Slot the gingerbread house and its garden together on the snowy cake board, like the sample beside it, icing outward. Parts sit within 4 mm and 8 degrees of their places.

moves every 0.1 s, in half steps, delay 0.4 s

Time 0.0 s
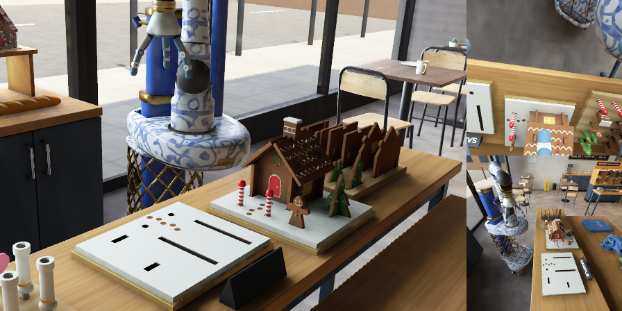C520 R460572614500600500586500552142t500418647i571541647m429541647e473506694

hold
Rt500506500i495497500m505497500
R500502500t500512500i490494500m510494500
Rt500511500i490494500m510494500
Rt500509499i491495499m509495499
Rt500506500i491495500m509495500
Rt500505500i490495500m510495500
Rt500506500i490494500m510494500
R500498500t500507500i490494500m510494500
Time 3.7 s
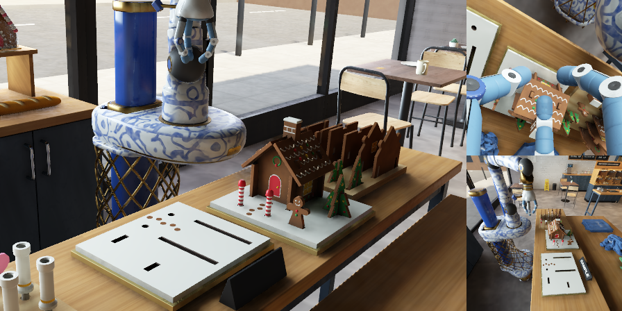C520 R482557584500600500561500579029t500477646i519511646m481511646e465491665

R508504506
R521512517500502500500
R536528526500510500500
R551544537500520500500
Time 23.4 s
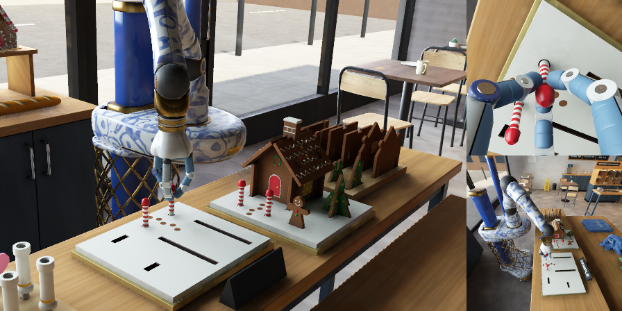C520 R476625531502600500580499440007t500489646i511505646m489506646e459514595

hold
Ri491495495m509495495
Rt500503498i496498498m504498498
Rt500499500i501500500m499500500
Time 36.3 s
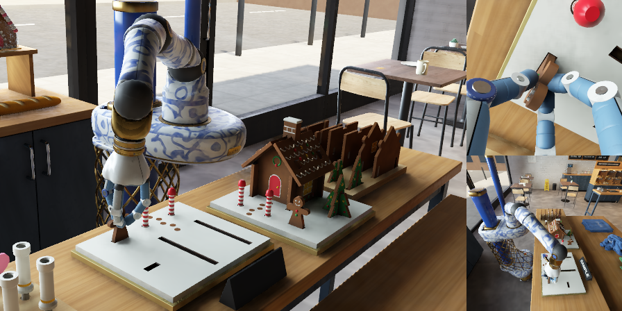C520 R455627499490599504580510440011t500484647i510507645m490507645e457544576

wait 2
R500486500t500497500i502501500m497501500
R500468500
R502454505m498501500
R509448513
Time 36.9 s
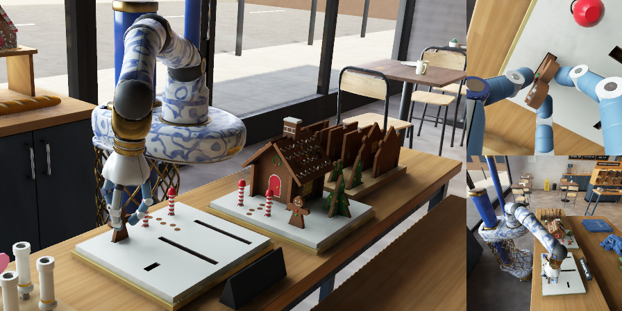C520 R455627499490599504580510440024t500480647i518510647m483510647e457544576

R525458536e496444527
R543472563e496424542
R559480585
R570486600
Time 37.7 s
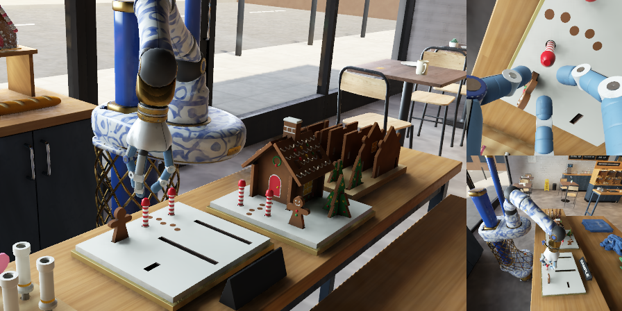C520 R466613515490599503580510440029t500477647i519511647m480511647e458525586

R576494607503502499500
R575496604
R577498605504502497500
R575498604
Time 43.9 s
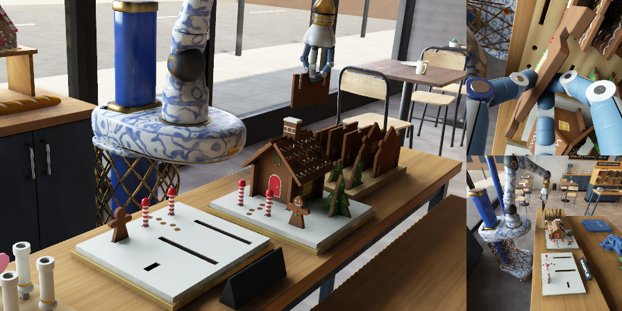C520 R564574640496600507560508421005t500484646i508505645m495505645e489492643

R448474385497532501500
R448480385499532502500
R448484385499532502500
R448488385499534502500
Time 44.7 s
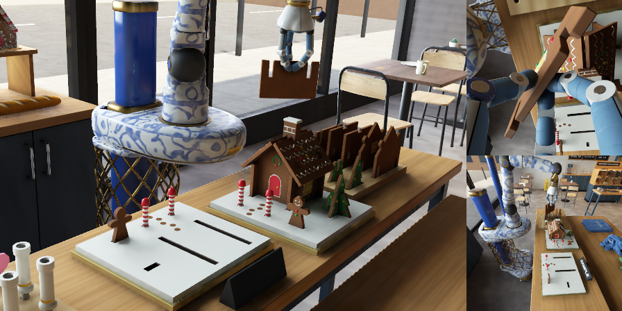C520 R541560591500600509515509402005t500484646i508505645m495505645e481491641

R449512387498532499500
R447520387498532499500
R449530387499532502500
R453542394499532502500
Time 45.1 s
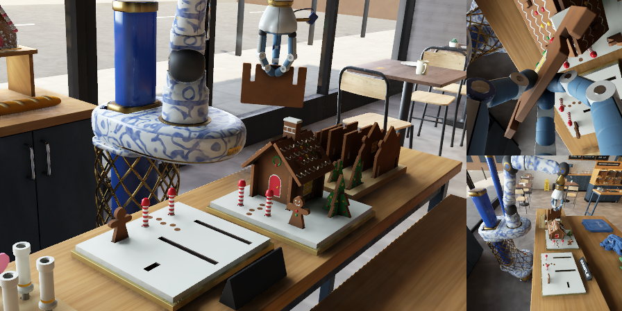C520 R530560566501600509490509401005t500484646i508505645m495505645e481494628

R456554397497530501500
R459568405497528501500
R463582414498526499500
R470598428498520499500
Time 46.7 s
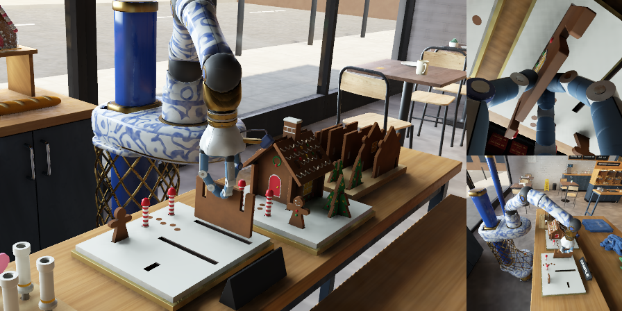C520 R505614513506600507440509420005t500484646i508505645m495505645e479528584

hold
R498500499
R497504496500502500500
R497508496501502498500
R500510500
R500510500
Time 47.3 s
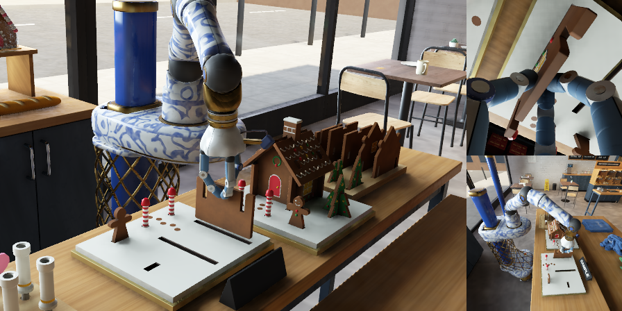C520 R505614513506600506440509420005t500484646i508505644m495505646e479527584

R500510500
R500510500
R499510502
R500508500
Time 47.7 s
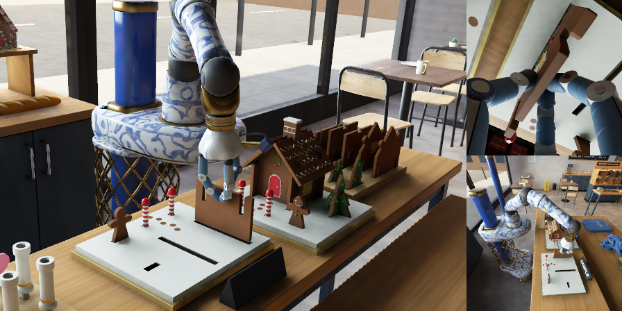C520 R505616512507600507440509421005t500484646i508505644m495505646e479528583

R500506500
hold
hold
R500500500
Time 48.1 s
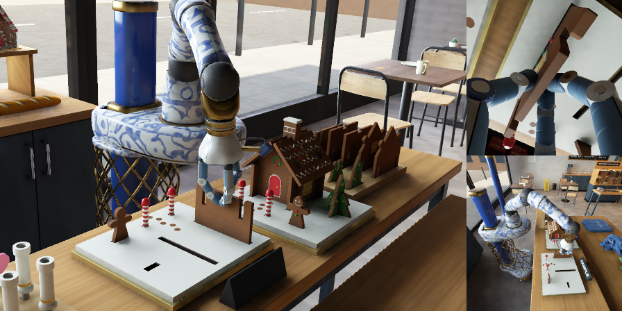C520 R505618513507600507440509421005t500484646i508505644m495505646e479529582

R500500500
hold
Rt500505498i497498498m504496498
Rt500501500i499500500m501500500
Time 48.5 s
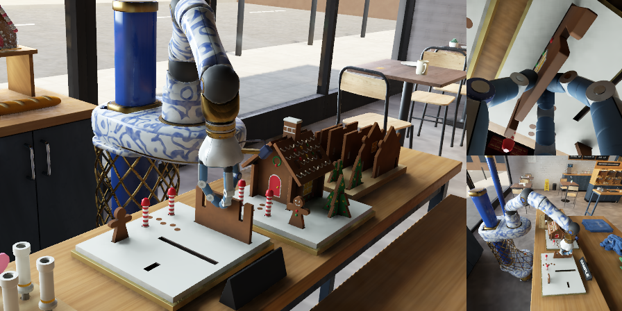C520 R505619512507600507440509421005t500484646i508505645m495505646e479530582

Rt500499500i501500500m499500500
Rt500498500i502501500m498501500
Rt500498499m498501499
Rt500498500i503501500m497501500
Rt500496500i505503501m491504500
Rt500497500i506503501m491504500
Rt500499500m492503501
Rt500501500i504502501
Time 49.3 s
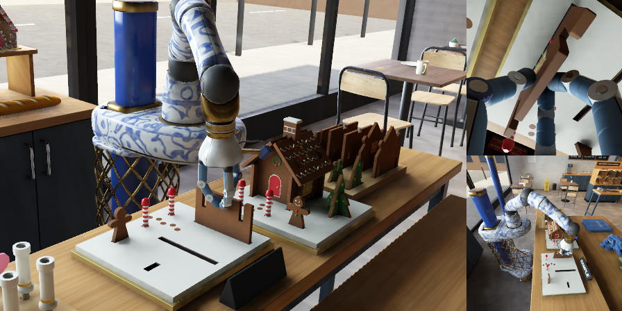C520 R505619512507600507440509421010t500482647i509506645m493506646e479530582

hold
Rt500501500m499500500
hold
hold
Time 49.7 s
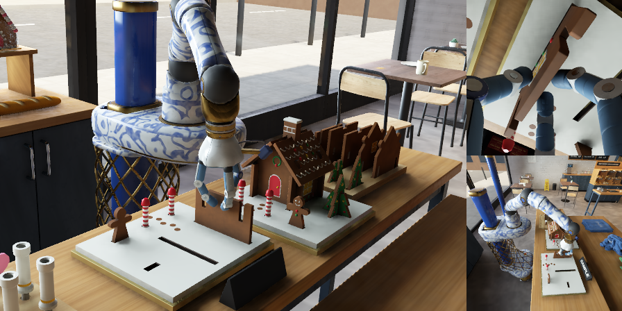C520 R505619512507600507440509421021t500479647i515509646m485510646e479530582

R500486500t500497500i503501500m497502500
R500468500
R501440503
R503416508502498501500
R510398520502494501500
R520392534500490500500
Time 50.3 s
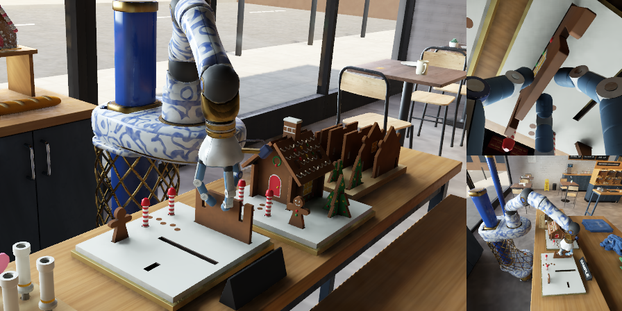C520 R505618512507600507440509421024t500479647i517510646m483510647e479529582

R528400553500486500500
R537412571502480501500
R546432586502474501500e500444562
R553450598502470501500
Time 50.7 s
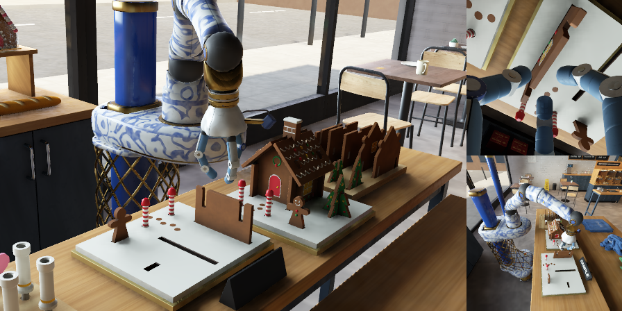C520 R506601515506600507441509420030t500477647i520511646m480512647e480523587

R557466604502466501500
R560478608502462501500
R561490611502462501500
R561500611502462501500
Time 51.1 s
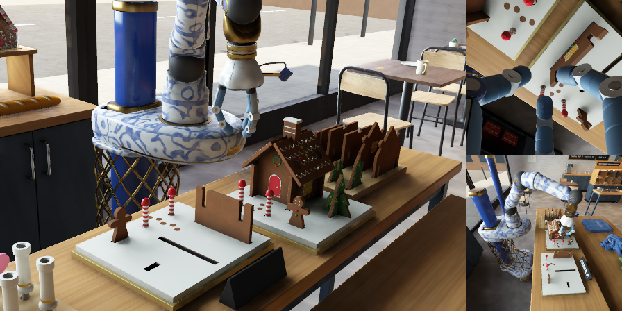C520 R514582529505600507454509412030t500477647i520511646m480512647e480510600

R561506611503462499500
R561512611503462499500
R559516610502462501500
R558518607500462500500
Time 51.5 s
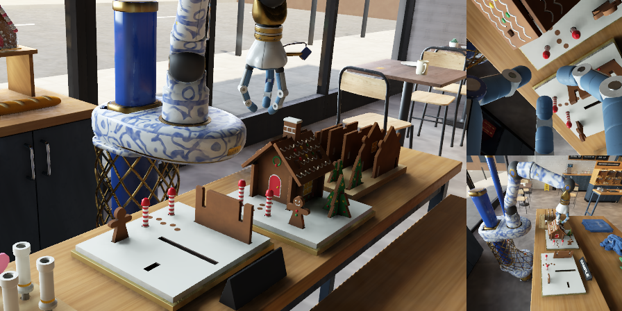C520 R527576553502600508479508402030t500477647i520511646m480512647e482500616

R558522607501462498500
R557524609503462499500e510496516
R558524607503464499500
R559526605501464498500
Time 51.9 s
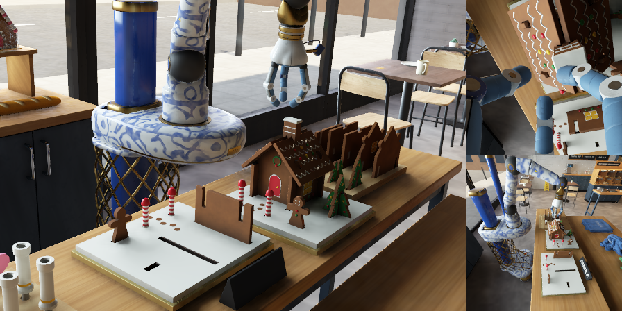C520 R540578577499600508508508401030t500477647i520511646m480512647e484495627

R558528607501462498500
R557528604503462499500
R560530603503466499500
R560534603501468498500
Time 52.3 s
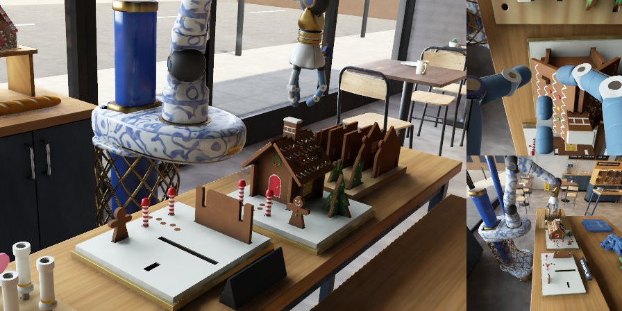C520 R553584601497600508537508407030t500477647i520511646m480512647e487494632

R557538604501472498500
R554542601501478498500e564530491
R550548595501484498500
R545552583501488498500
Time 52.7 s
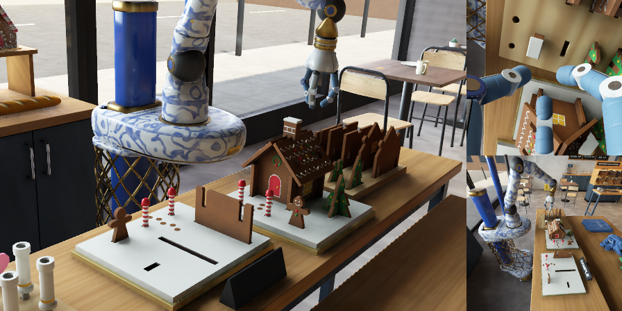C520 R566590625495600507561509421030t500477647i520511646m480512647e495496631

R534552560
R522548537501498498500
R511538519
R504526506
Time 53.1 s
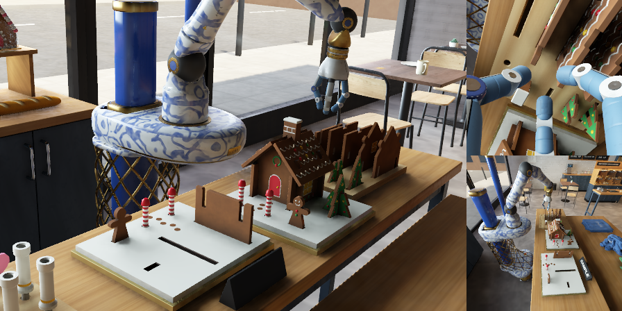C520 R578600647494600506574509433030t500477647i520511646m480512647e510502630

hold
hold
hold
R500500500
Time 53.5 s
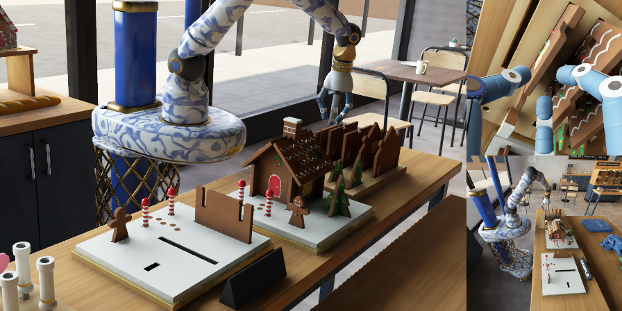C520 R584610657494600506576508436030t500477647i520511646m480512647e520508631

R500502500
R500512500
R500522500t500503500i498499500m502498500
R499530497t500503499i497499499m503498499
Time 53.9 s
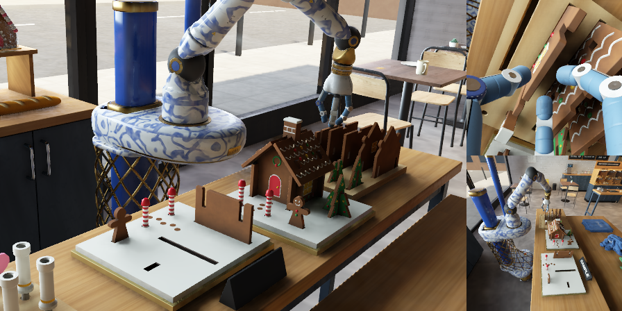C520 R584612657494600506576508436030t500477647i520511646m480512647e520509631

R498532499t500506498i493496497m508495497
R500524500t500504500i497498500m504498500
R500516500t500503501i498499501m503498501
Rt500503501i499500502m501499502
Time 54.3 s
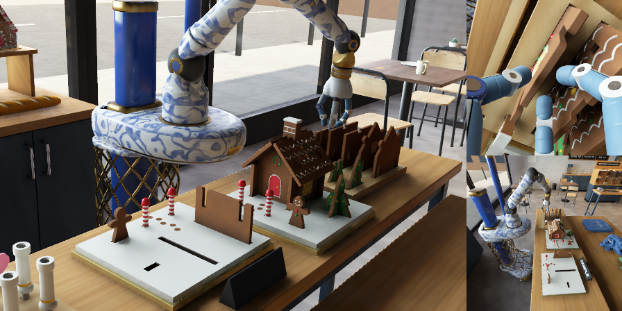C520 R584615657494600506576508436028t500478647i519511646m481511647e521510631

Rt500504500i497499501m503498500
Rt500505500i496498500m505497500
R500500500t500501500i496497500
Ri495497500m503498500
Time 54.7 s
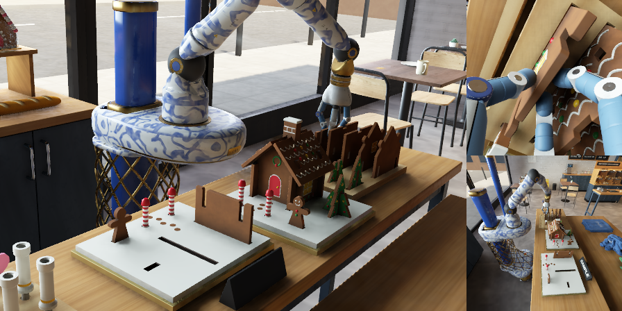C520 R584620657494600506576508436018t500483647i515509646m486508646e524512630

Rt500499499i495497500m500499499
Ri495496499
Ri494496499
hold
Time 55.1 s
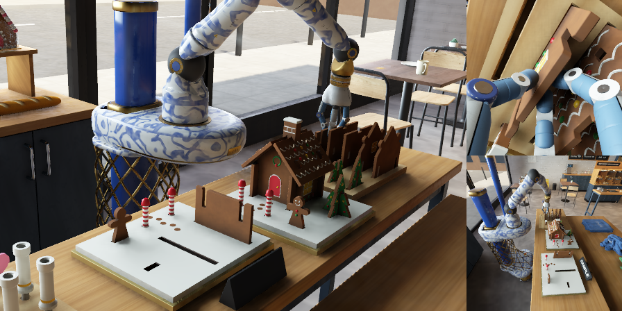C520 R584620657494600506576508436012t500485647i512508647m489507647e524512630

Rt500504499i497497498m503498499
R500496500t500507497i494495495m507496496
R500486500t500510495i491493493m511494494
R498468499
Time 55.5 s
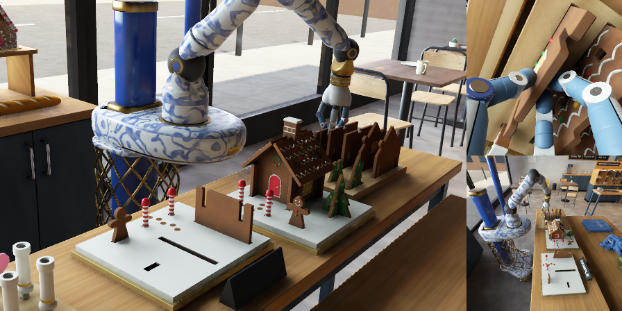C520 R584620657494600506576508436011t500483647i508506647m489507647e524512630

R497438496500498500500t500509496i491493494e474480499
R497410492e461472499
R491392482499496502500
R482384472499492502500
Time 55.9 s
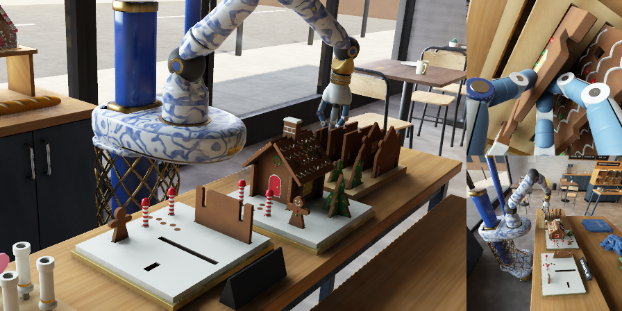C520 R584618657494600506576508436005t500484646i505505646m492505645e523511631

R474386457502488501500
R466392442501484503500
R460406426499480502500
R453420416499476502500
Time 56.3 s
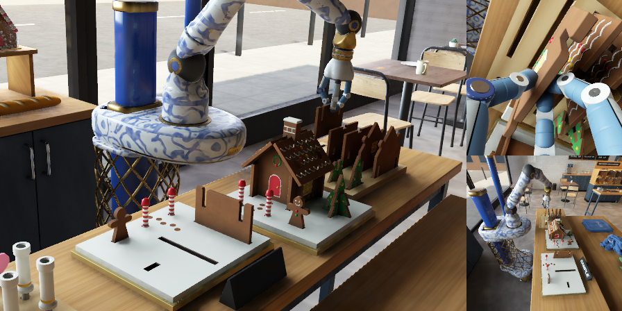C520 R583598654494600505578508438005t500484646i505505646m493505645e515505631

R445432405499472502500
R443446400499470502500
R441456395499468502500
R439464391501466503500
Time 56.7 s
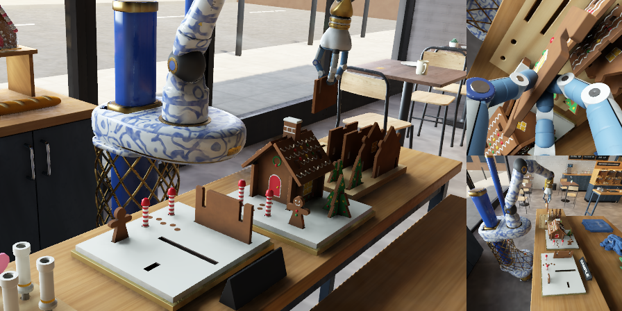C520 R575575640494600505586508449005t500484646i505505646m493505645e500497634

R437476390499468502500e472496493
R436482388499468502500
R436488388499468502500
R437492386499466502500
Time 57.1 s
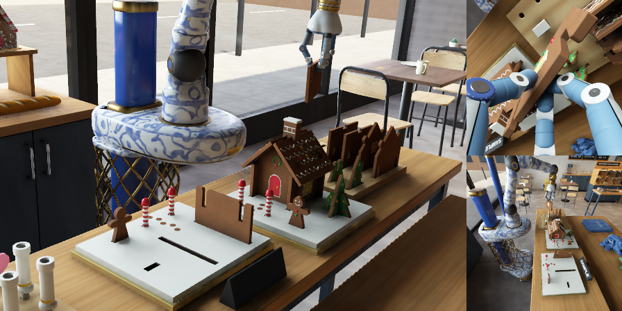C520 R562564618493600503595507470005t500484646i505505646m493505645e488493637

R436498388499466502500
R437502386499468502500
R436504388497468501500
R436508388497466501500
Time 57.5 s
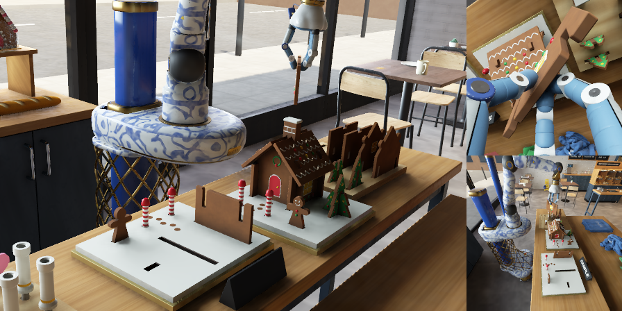C520 R548560594492600502600508494005t500484646i505505646m493505645e483493635

R436512388500466500500e480520440
R437514386500468500500e479526432
R435518385497468501500e481532433
R438522389497468501500e481536433
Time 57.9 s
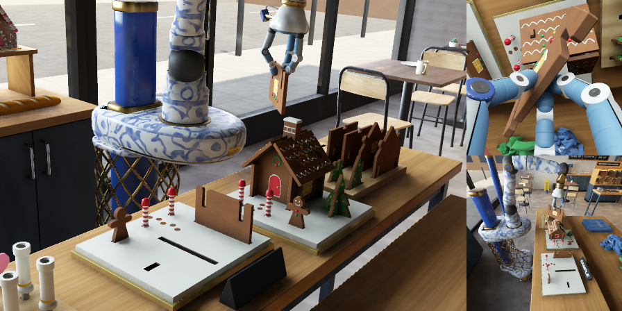C520 R534561569492600499598508519005t500484646i505505646m493505645e480494628

R439528391497468501500
R439534389497466501500
R440540394499468502500
R441548395500470500500
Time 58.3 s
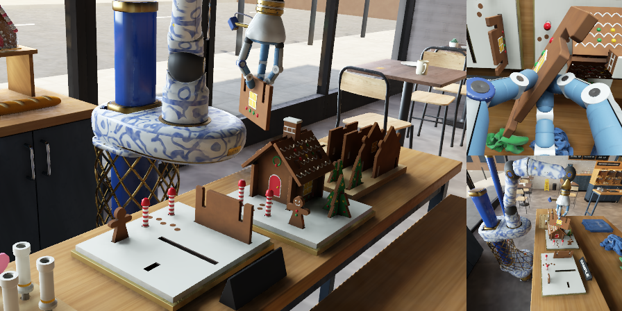C520 R520564545493600498590508543005t500484646i505505646m493505645e476500613

R444558398498472499500
R446570404497474501500
R452582413497480501500
R461592424497484501500
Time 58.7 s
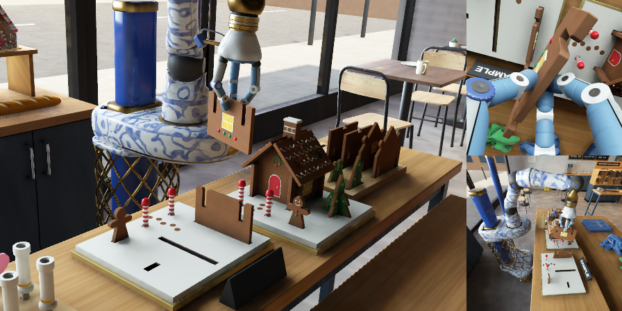C520 R506571522493600497577508563005t500484646i505505646m493505645e472511598

R468600441497488501500
R478602457497490501500
R488592474
R497574488497498501500
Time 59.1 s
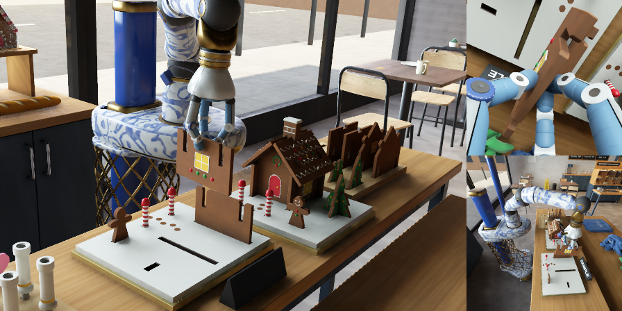C520 R494588502494600496565507576005t500484646i505505646m493505645e472528583

R500550496
R499528497
R500514500
R500504500
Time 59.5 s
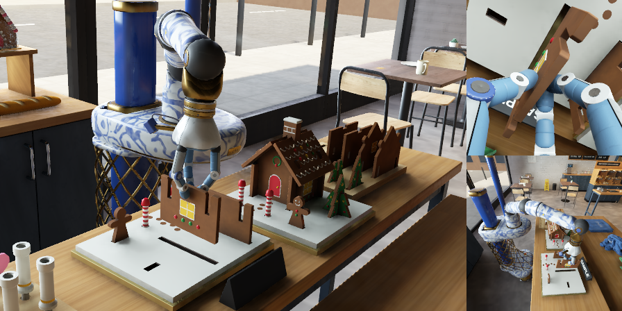C520 R490608494494600495560508579005t500484646i505505646m493505645e471541576

hold
hold
hold
R499502502499498497500
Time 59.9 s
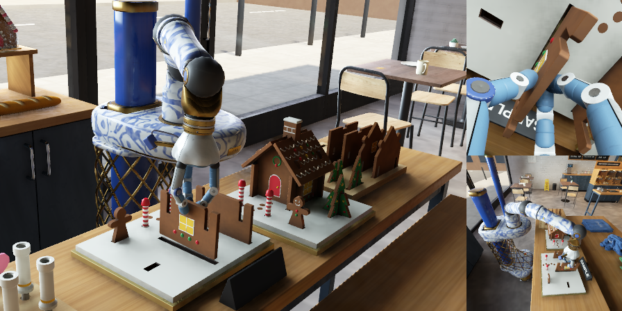C520 R490614493494600494560508579005t500484646i505505646m493505645e471544575

R498508504497498496500
R498510504e482498500
R500508500e490506498
R501510498
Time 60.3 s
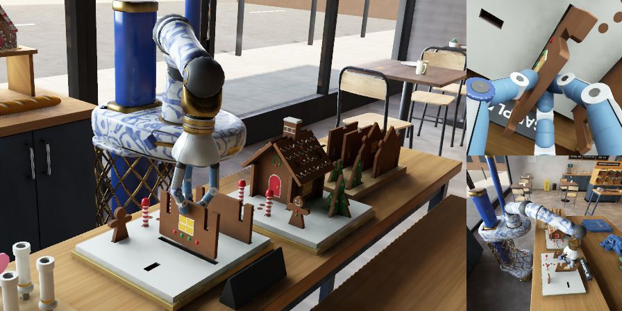C520 R490614493494600494560508580005t500484646i505505646m493505645e471544575

R500510500
R499510502
R500510500
R500508500
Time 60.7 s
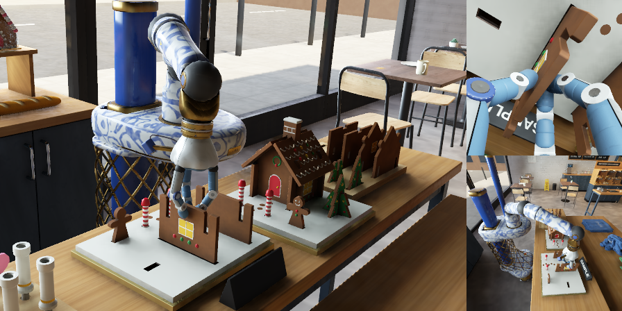C520 R490617493496600493560509580005t500484646i505505646m493505645e468543575

R500504500
hold
R500500500
hold
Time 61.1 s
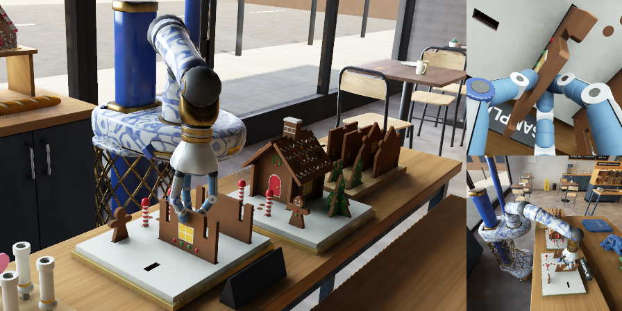C520 R490619493496600493560508580005t500484646i505505646m493505645e468544575

hold
Rt500508496i493493495m506496496
Rt500503499i497497498m503498499
Rt500499500i501500500m499500500
Rt500499500i501501500m499501500
Rt500498500i502501500m498501500
Rt500498500i502501500m498501500
Rt500496500i505502500m495502500
Ri509504500m494503501
Rt500499499m494503501
Rt500501500i506502501
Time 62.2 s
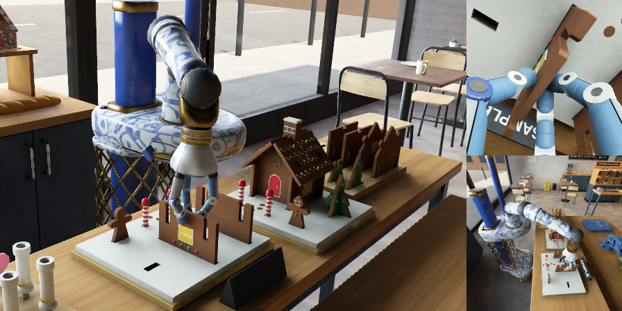C520 R489620493496600493560509580009t500482647i507506646m491506645e468544575

Rm497501501
Ri502500500
Ri501500500
hold
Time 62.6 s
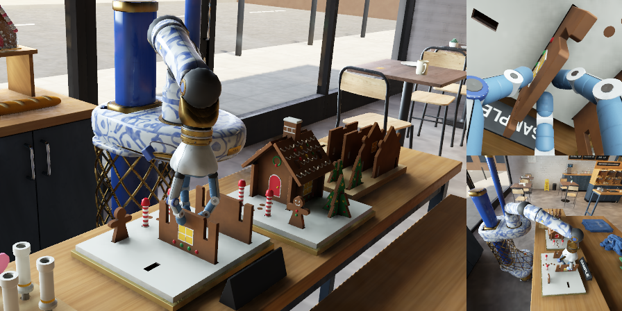C520 R489620493496600493560509580021t500479646i515510646m485509646e468544575

hold
R500486500t500497500i503502500m497502500
R501468503
R504444506
R510422511
R527414526500504500500m499500500
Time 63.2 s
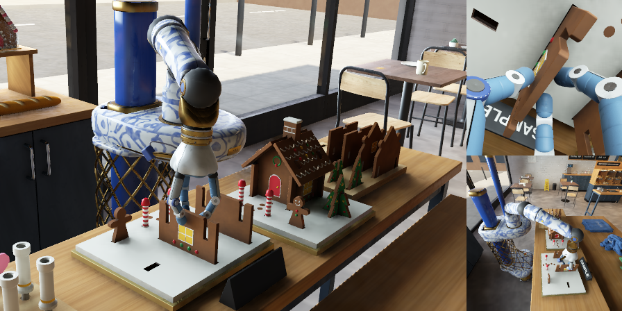C520 R489619493496600493560508580023t500480647i517510647m483510646e468544575

R545416546501508498500
R561430562503514499500
R571442574502518501500
R581454581502524501500
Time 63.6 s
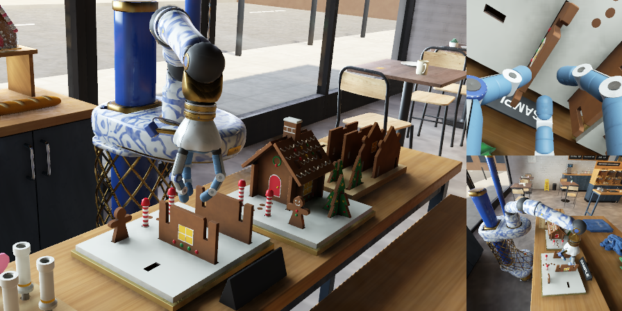C520 R491605495496600492560509579029t500477647i520511647m481511646e468539577

R582466583500528500500
R584474584500532500500
R585478587503536499500e530468534
R587482588503538499500
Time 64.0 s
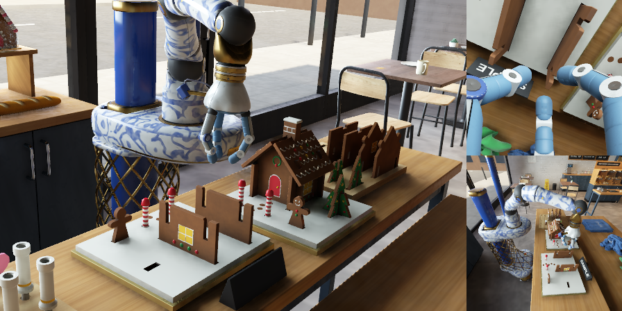C520 R506591509495600493569509572030t500477647i520512647m480511646e472524585

R584488584503538499500
R588490586503538499500
R586492585502538501500
R586494585501538498500
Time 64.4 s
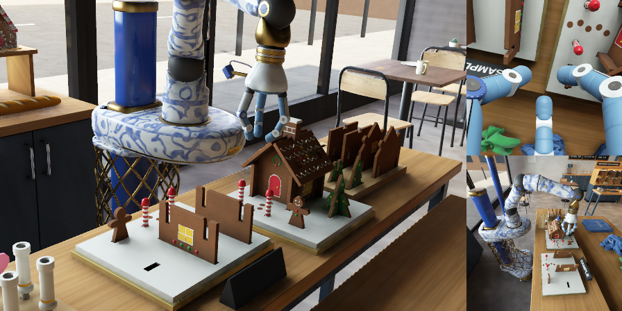C520 R525585528493600494585509552030t500477647i520512647m480511646e478514595

R586496585501538498500
R585498587503538499500
R586500585503538499500
R586500585500538500500
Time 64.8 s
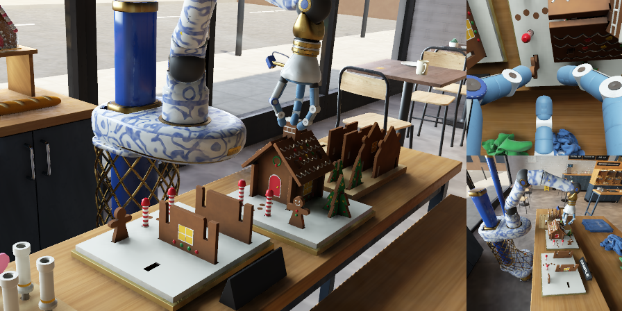C520 R544583547492600497596509525030t500477647i520512647m480511646e488509602

R586502585500538500500e549512514
R585502587501538498500
R588504586501538498500
R586506585501536498500
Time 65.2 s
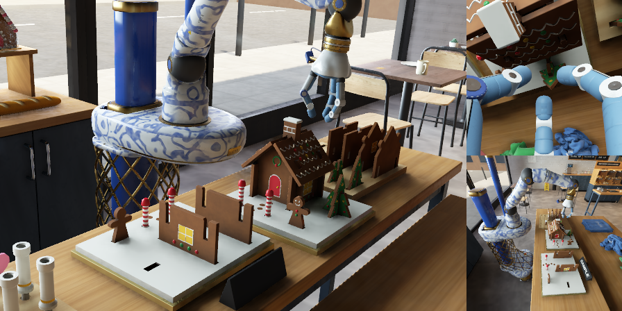C520 R563583566492600500600508496030t500477647i520512647m480511646e498508608

R584506584501536498500
R586508585501536498500
R587512588501532498500
R586516585501526498500
